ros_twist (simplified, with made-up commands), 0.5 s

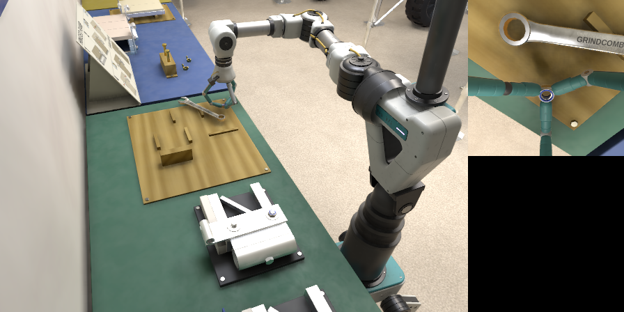R 383 -548 -6, 0 0 -100, 22 -97 0, 14, tips 0 -13 166, 12 7 167, -11 6 167. Base. Camera 658 509 730, -21 -72 -66, -96 28 0

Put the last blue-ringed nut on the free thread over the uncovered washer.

twist: {linear: {x: 0.022, y: 0.087, z: 0.201}, angular: {x: -0.01, y: 0.00, z: 0.45}}
gripper: {position: 0.000}
thumb: {thumb_x: 0.000, thumb_y: 0.000, thumb_z: 0.000}
index: {index_x: 0.000, index_y: 0.000, index_z: 0.000}
middle: {middle_x: 0.000, middle_y: 0.000, middle_z: 0.000}
cmd_vel: {linear: {x: 0.000, y: 0.000}, angular: {z: 0.000}}
